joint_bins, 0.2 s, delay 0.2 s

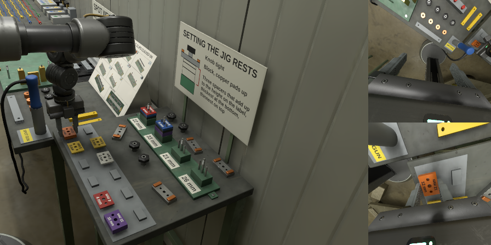R joints 88 24 -117 120 -67 -15 114, 397 -177 25, 0 0 -100, 94 -34 0, 40. L joints 126 28 -88 136 -78 36 -157, 352 160 349, 0 0 -100, 0 -100 0, 110. Torso joints 788. Base. Camera -126 -1008 683, 70 48 -53, 61 -79 10

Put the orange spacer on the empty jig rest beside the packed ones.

132 131 129 132 126 131 129 66 128 128 128 128 128 128 128 255 128 128 128 128
